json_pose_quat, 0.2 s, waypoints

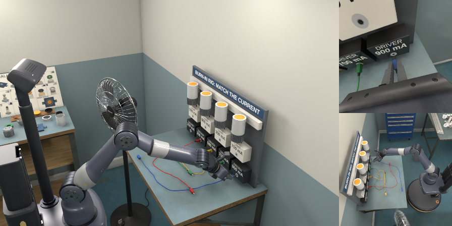R 744 -224 931, 72 -1 -69, -1 -100 0, 12. Base. Camera -15 -1159 1901, 38 80 -47, 90 -43 -1
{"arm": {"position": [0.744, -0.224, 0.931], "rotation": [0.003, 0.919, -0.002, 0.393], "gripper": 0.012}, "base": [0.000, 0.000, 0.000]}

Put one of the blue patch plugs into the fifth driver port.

{"arm": {"position": [0.753, -0.224, 0.932], "rotation": [0.003, 0.918, -0.002, 0.396], "gripper": 0.000}}
